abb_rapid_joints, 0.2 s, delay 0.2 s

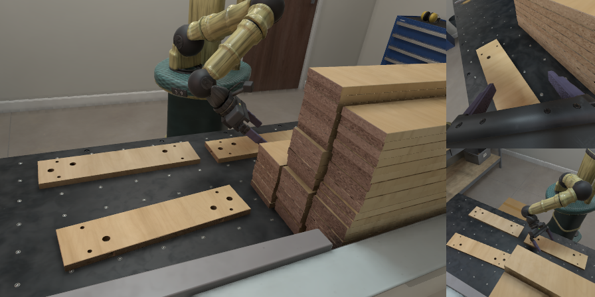R joints -69 59 -58 114 98 97 30, 373 379 932, -32 73 -60, 92 39 -1, 110. Torso joints 651. Camera 1278 543 1402, -83 -24 -51, -34 93 10
MoveAbsJ [-69.0,59.1,-58.2,114.0,98.0,96.8,30.1], vmax, fine, tool0;
g_MoveTo 109.8;
Set_torso [650.8];

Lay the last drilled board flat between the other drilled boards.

MoveAbsJ [-69.5,58.3,-53.5,109.3,88.0,97.5,23.9], vmax, fine, tool0;
